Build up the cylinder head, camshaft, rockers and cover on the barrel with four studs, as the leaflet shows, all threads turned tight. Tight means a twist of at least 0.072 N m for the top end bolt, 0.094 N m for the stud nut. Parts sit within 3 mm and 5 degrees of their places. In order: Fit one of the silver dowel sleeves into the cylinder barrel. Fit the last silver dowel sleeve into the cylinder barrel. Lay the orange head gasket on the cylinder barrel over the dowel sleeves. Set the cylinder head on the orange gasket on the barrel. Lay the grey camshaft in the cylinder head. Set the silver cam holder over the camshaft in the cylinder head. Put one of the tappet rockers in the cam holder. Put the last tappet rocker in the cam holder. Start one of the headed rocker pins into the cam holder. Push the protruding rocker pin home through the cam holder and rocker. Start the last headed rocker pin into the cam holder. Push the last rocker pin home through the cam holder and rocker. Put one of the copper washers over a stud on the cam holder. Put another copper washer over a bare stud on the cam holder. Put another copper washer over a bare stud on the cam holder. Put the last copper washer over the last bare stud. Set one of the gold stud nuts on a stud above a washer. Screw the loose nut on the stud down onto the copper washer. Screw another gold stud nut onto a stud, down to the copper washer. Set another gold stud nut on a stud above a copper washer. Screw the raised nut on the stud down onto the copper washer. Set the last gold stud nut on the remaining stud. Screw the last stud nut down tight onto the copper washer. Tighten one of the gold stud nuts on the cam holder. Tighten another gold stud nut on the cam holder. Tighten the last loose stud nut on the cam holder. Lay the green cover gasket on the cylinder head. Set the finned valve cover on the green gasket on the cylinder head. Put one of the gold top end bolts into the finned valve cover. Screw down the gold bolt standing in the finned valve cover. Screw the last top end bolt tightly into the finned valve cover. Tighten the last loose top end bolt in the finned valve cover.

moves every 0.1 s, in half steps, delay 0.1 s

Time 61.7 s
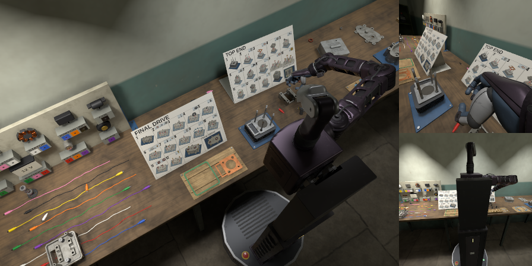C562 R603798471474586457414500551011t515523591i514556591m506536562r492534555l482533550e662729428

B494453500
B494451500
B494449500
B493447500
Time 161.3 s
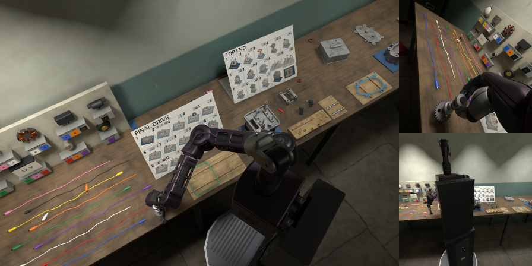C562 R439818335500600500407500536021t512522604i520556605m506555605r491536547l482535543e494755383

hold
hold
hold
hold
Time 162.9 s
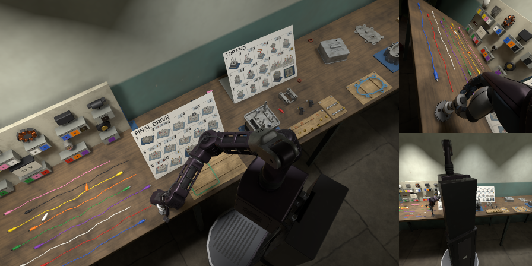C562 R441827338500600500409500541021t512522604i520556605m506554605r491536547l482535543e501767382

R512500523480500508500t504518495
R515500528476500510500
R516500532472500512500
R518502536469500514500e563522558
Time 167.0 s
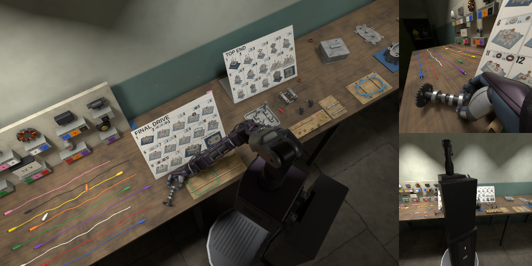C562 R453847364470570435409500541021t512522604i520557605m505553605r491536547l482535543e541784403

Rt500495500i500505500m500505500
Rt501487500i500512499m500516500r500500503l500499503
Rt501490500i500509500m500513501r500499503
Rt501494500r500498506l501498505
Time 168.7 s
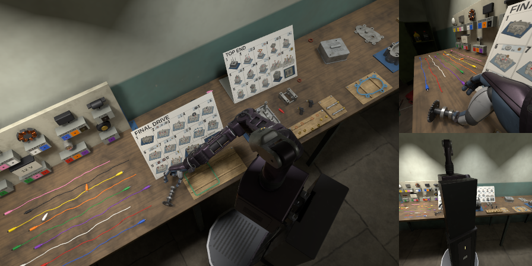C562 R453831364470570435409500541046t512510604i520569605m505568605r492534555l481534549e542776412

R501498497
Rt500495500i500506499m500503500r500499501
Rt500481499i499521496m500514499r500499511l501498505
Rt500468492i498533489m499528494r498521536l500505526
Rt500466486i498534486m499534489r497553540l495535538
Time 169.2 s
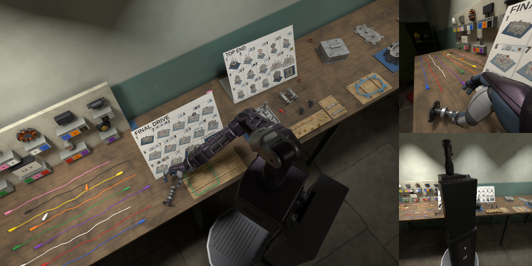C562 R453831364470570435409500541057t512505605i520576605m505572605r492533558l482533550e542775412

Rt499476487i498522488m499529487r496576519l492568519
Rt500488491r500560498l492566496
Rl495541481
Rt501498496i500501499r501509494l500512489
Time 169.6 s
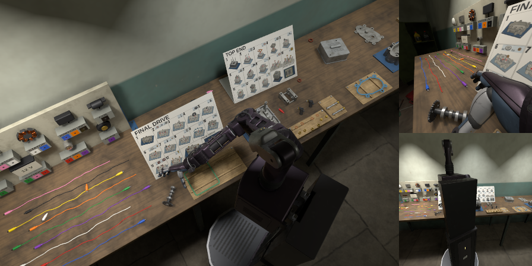C562 R453831364470570435409500541081t512471592i518609591m504608593r488602594l475592582e542775412

R499500498500498500500t500502502i500494505m499494505r500495504l503496504
R496500493507484501500t500510508i500488509m499488509r500489508l503495505
R495498489516470501500i500498501m500498500r500495504l501497503
R495498489521462502500t501520510i500490504m500495501r500496503l500498502
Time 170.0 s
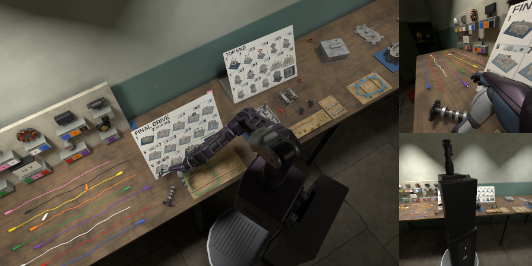C562 R453831363473571435407499537081t512472593i518605594m503605596r489605593l476600576e539774413

R495498489521460502500t500501501i500496503m500496503r500497502l500497503
R495498489520462503500t500496497i500498502m500497503
R495498489520462503500t500494497i500500501m500498503
R496498488519460506500t500502501
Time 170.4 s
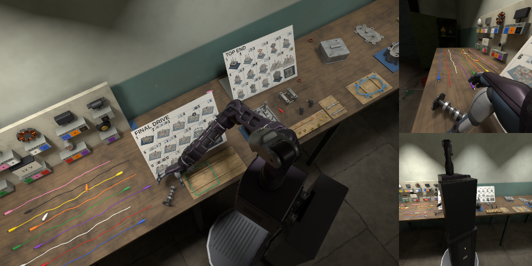C562 R452831362489580441401493508081t513481598i518599598m503600599r489600596l476597579e527762416

R496498488520460508500t501523508i500487505m500492502
R498498487518462509500t500499500i500499501m500499501
R498498487516462510500t500504502i500498501m500498501
R498498487517462511500t500490496i500506498m500503500
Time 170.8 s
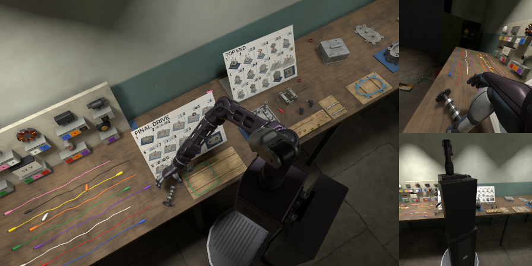C562 R452831360501587451403488478081t513491602i518592601m503596600r489599597l476596579e516753413

R498498487516462514500
R497498486514462515500
R498498487513462516500
R498500487511462517500
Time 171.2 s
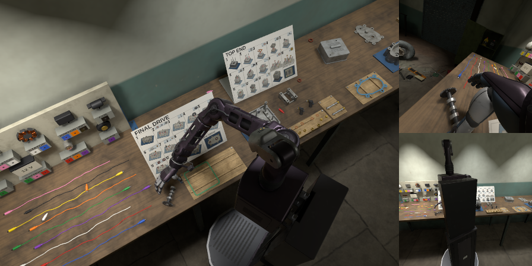C562 R451831358504593463415483449081t513482599i518598599m503598601r489599597l476596579e510749409

R498500487511462517500
R500500487509462518500e491508487
R498498487507462519500e496516488
R499500489506462517500e498518487
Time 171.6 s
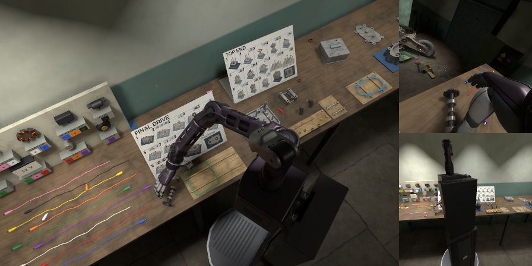C562 R451831356501596471436478426081t513481598i518598599m503598601r489599597l476596579e507749406

R499500489505462518500e494514485
R501500488504462521500
R499500489503464519500
R499500494503478510500
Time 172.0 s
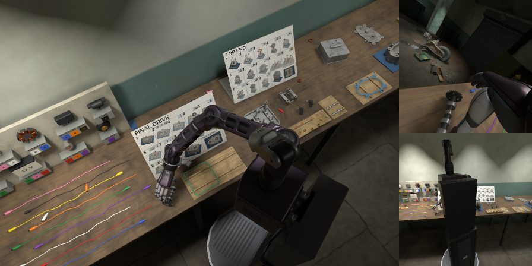C562 R450831354495596474464474410081t513481598i518598599m503598601r489599597l476596579e506752403

R501500497502492504500
R501498497
hold
hold
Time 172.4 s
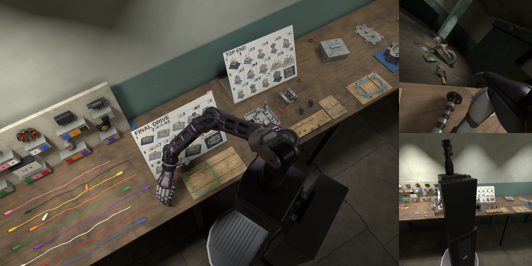C562 R450831354493596475475474407081t513481598i518598599m503598600r489599597l476596579e505753402

hold
R501500497
hold
R503500496
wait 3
R499528498503498501500
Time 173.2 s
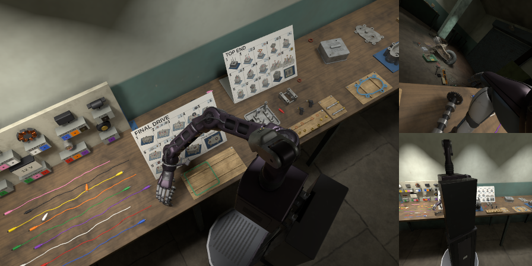C562 R450831354493596475475474407081t513481598i518598599m503598600r489599597l476596579e505753402

R497556499503496501500
R498556496e501556459
R500542496
R501534497
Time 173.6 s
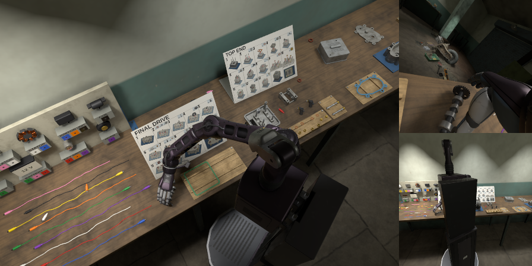C562 R450840354493597475476474406081t513481598i518598599m503598600r489599597l476596579e505761396

R500526500
R500516500
hold
hold
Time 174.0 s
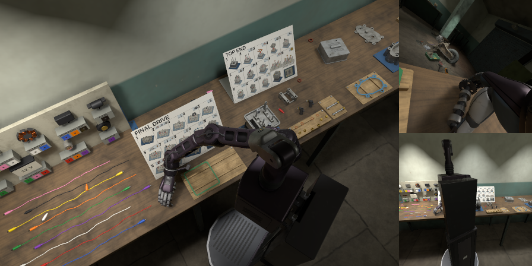C562 R450846354493597475476474406081t513481598i518599599m503598600r489599597l476596579e505767390

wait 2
Rt500504502i500498501m500495503r500496503l500495504
Rt500505503
Rm500494503r500495503l500495504
Rr500494503l500496503
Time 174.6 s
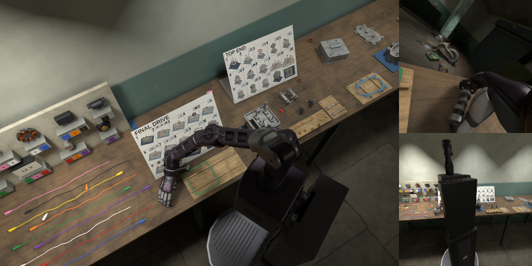C562 R450846354493597475476475406081t513483600i518599598m503595603r489596599l476593582e505767390

Rt500502501m500499500r500494503l500495504
Rt500504502m500499500r500497502l500497502
Rt500509503i500494503m500496501
R501500497t500518504i500490504m500493502r500497501
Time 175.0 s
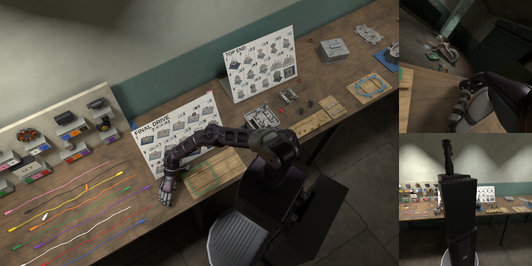C562 R450846354493597475476474406081t513486602i518599599m503595603r489591602l476587586e505767390

Rt500525504i499486505m500490502r500495501
Rt500523503r500494501
Rt500523503m500490502
hold
Rm501489502
R499498498
R499482498
R501462497
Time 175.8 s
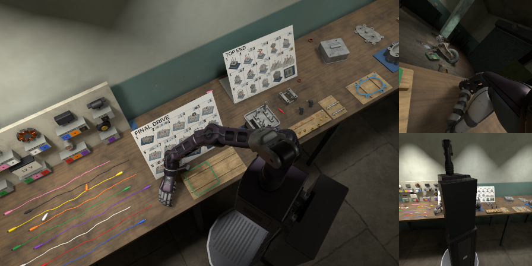C562 R450846354493597475476474406081t513489602i518596600m503593604r489589602l476588586e505766390

R503438501
R510424506
R535428525502506499500t498522503m501491501
R560440543502512499500
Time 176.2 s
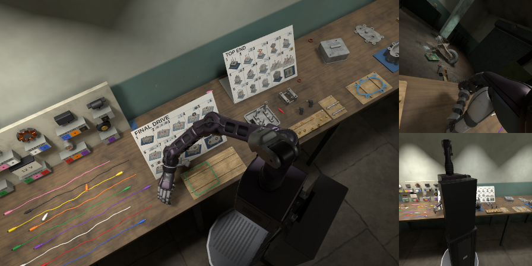C562 R451835354493597476476475406081t514490603i518596600m503592604r489589602l476588586e506756401

R573452555501514497500
R577458557501514497500
R578460557501514497500
R577460555502514499500t497522502
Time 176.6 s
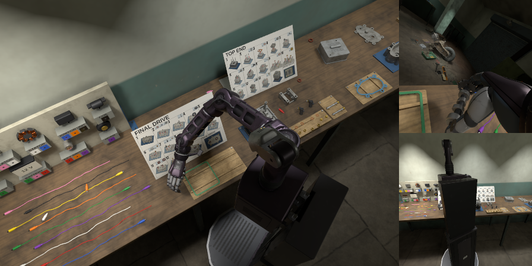C562 R465824366492597479466477409081t514489603i518596600m503592604r489589602l476588586e519743419

R576460556502514499500
R576462556501514497500
R576462556503514496500t497521502i500488504m502490501r501495501
R577462557503514496500
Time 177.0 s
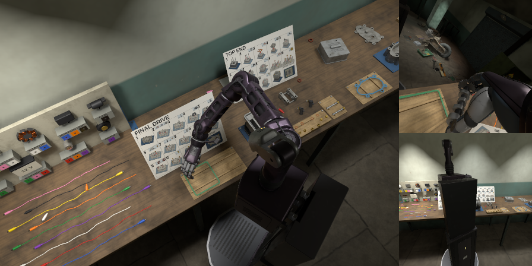C562 R481815379490598481456478413081t513490603i518596600m503593604r489590602l476588586e537733430

R576462556501514497500e611472520
R576462556501514497500e622486510
R577462557504514498500e628490500
R575462558504514498500e631498489
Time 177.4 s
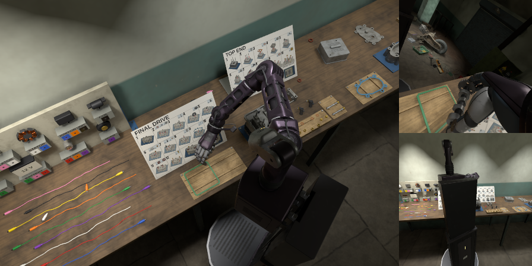C562 R498807392489598483446480418081t513490603i519596600m503593604r490590602l476588586e561726434

R575462558503514496500
R575462558503514496500t498520502i498488504r499494502
R575466558503516496500
R578470561503516496500
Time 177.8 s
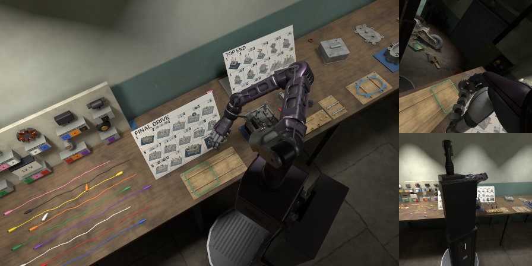C562 R515799405488598486437482424081t513490603i519596600m503593604r490590602l476588586e588726430

R580474565503516496500e593520448
R580482565503516496500
R581488566503516496500e556498460
R580494565502514495500e542492467
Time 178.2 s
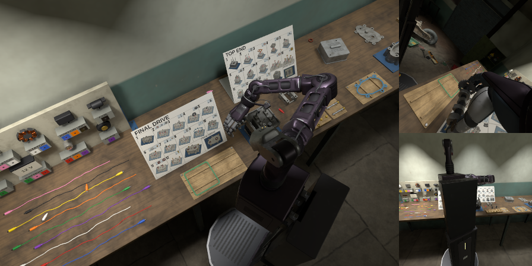C562 R532794419487599490428484433081t513490603i518596600m503593604r489590602l476588586e609730418

R580496565502514495500e535496468
R579496567503516496500t498519502i499489504m501490502r501492502e528504472
R581496566503516496500
R576498560503516496500
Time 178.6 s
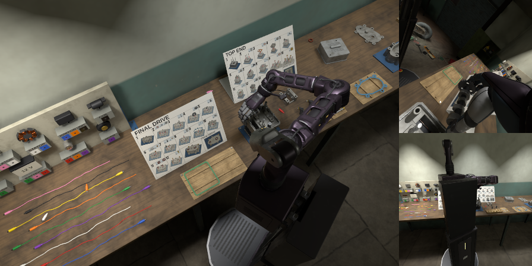C562 R549793433488599492420486441081t513490603i518596600m503593604r488592602l476588586e617730411

R547498539
R516498514
hold
Rt497519502r502490503
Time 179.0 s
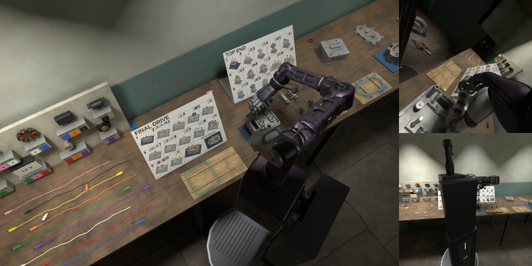C562 R560793441489599494416487447081t514490603i518596600m503592604r488592602l476588586e619730408

hold
hold
R498498501
Rt496518502r502489502
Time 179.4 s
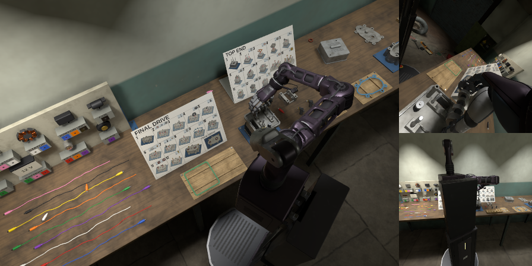C562 R560793441489599494416488447081t514490603i518596600m503592604r489592602l476588586e619730409

hold
hold
R512506492496504502500
R523518488496506505500
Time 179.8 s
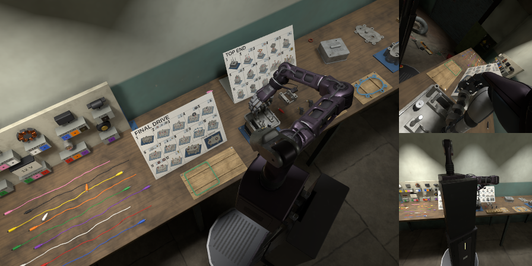C562 R560793441489599494416487447081t513489603i518596600m503592604r489591602l476588586e619730409

R520530490
R508536494
R499538498
R497536499
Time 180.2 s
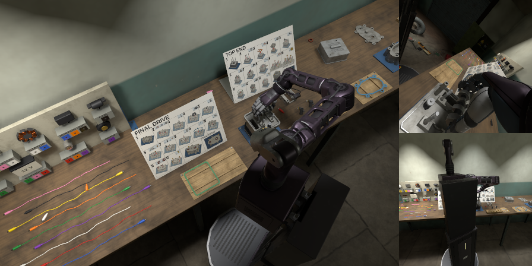C562 R564800440487599492415485449081t513489603i518596600m503592604r489591602l476588586e620731408

R497520499
R498504496t495519502i498491503m502491501r502489503e498508501
hold
R499496498500500500500
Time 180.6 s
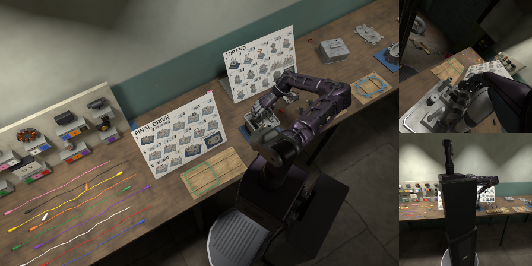C562 R564805440487599492415485449081t513489603i518596600m503592604r489592602l476588586e618731410

hold
R497500499
R497510499
R499520498e486492516
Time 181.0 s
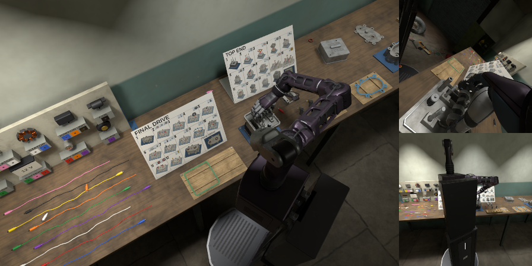C562 R564805440487599492415485449081t513489603i518596600m504592604r489592602l476588586e618732410

R499524498t496518502m501491501r502487503e481488521
R497526499e480492519
R497526499e478496523
R498524496e479496520
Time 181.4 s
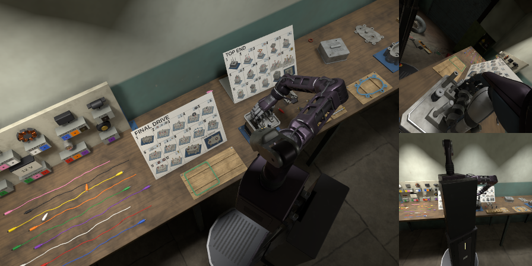C562 R564811440487599492415485449081t513489603i518595600m503592604r489592602l476588586e614730413

R499514498
hold
hold
R498496496
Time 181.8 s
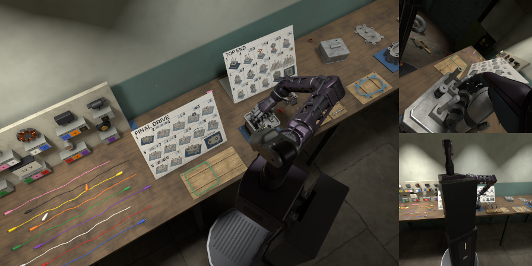C562 R564814440487599492415485449081t513489603i518595600m503592604r489591602l476588586e612730416

hold
R498502496
R498506496
R498508496498502501500
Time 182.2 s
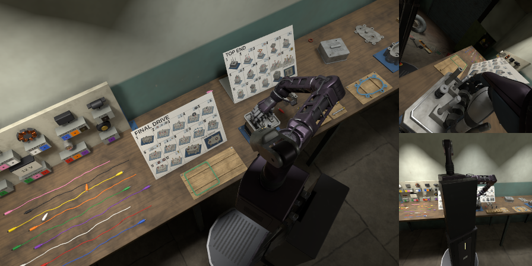C562 R564815440487599492415485449081t513489603i518595600m503592604r489591602l476588586e611730416

R499506498
R501502497
R499496498
Rt497517502i498492503
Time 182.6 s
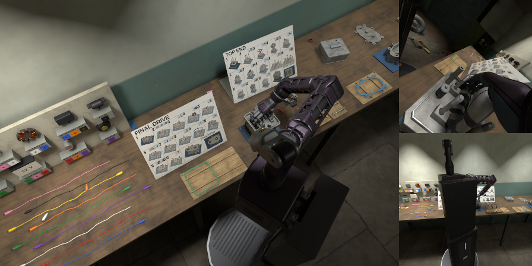C562 R564816440487599492415484450081t512489603i518596600m503592604r489592602l476588586e610730417

R499498498
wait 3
Rt498510502i499495502m500495501r501492502
Rt500502500i500499500m500499500r500499500
Rt500498500i500502499m500502499r500502499l500502499
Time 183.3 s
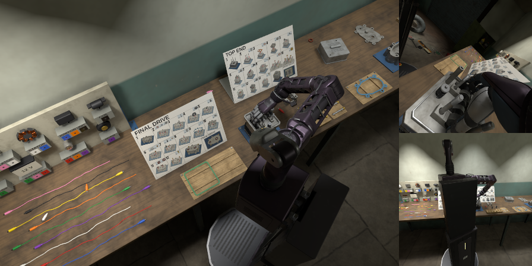C562 R564816440487599492415484450081t513489603i518596600m503592604r489592602l476588586e611730417

Rt500497499i500504497m500504497r500504498l500504497
R499498498t500495498i500506496m500506496r501505497l500506496
Rt500493496m500504498l500504497
Rt500496497i500501500m501500500r501501499l500504497
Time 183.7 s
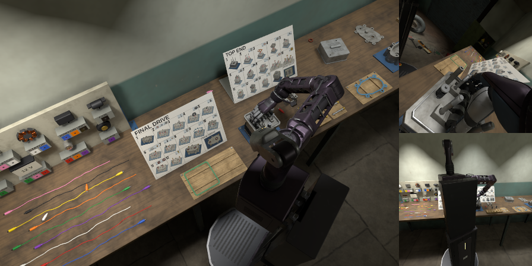C562 R564816440486599491415484450081t513485601i518600597m503596602r489595600l476590584e611730417

R499500498i500495503m500498501l500501499
R499496498t501497498i500493505m500498501r500499500
R500482500
R502466499
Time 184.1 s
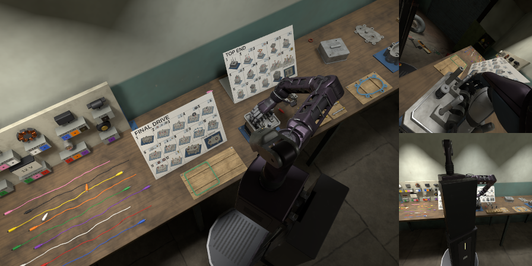C562 R563815440486599491415484450081t513484600i518598599m503596602r490596599l476593582e611730417

R500446496
R498428496t500501501
R498416496
R497426499t499502501
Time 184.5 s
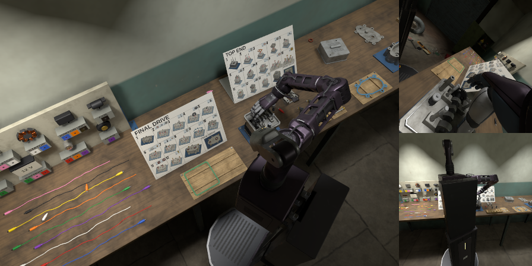C562 R564804440486599492415484450081t514482599i518595601m503596602r489596599l476593582e617727411

R497460499
R497488499
hold
hold
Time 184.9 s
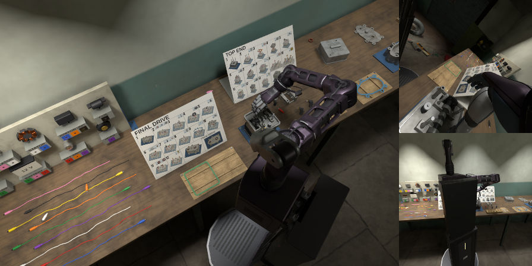C562 R564794439487599492415484450081t513484600i518595601m503596602r489596599l476593582e620725408

hold
hold
R496500497
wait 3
Ri500499500
R497498499t500501502i500498502m500498501r500499500
Rt500504503i500496503m500496502r500497501l500499501
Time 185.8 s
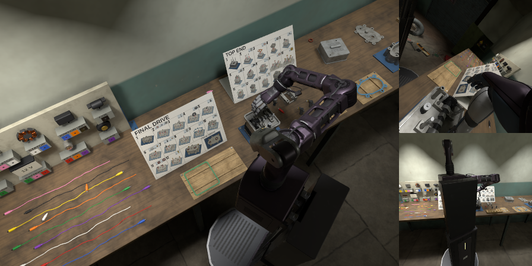C562 R564795439486599491415484450081t513484600i518595601m503596602r489596599l476593582e620725408

Rt500505503i500495503m500495503r500496503l500497502
Rt500505502i500495502m500496502r500495503l500496503
Rl500496503
hold
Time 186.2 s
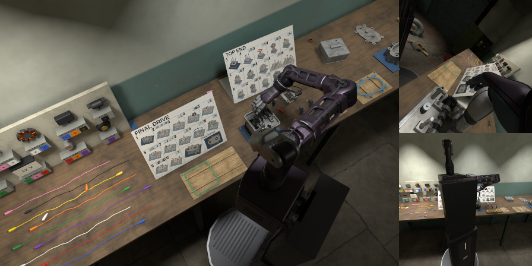C562 R564794439486599491415484450081t512488603i518589604m503591605r490592602l476590584e620725408

hold
Rt500501500m500499500r500499500
hold
Ri500499500
hold
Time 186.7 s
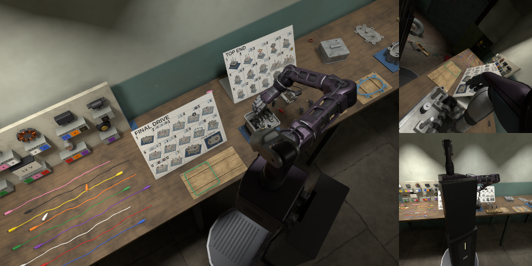C562 R564794439486599491415484450081t513490603i518589604m503590605r490589602l476588586e620725408

hold
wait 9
B500498498
B499492494
B498484489
